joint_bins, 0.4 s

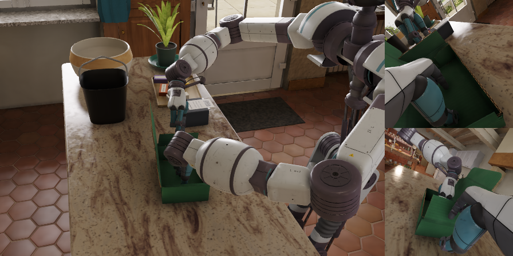R joints 65 65 -72 109 117 -34 -43, 590 -164 101, 5 41 -91, 44 81 39, 31, tips 21 21 153, 22 92 155, 9 54 92. L joints 78 36 -86 90 106 -59 -57, 635 23 23, 1 0 -100, 18 98 0, 39, tips 21 -17 153, 21 -99 155, 9 -55 93. Torso joints 568. Base. Camera 947 1042 938, -27 -79 -55, -95 30 3

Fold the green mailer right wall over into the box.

122 112 141 113 152 107 75 52 127 125 129 127 134 129 128 128 130 128 128 128 128 128 128 128 98 128 128 128 128 129 128 128 128 128 128 128 128 128
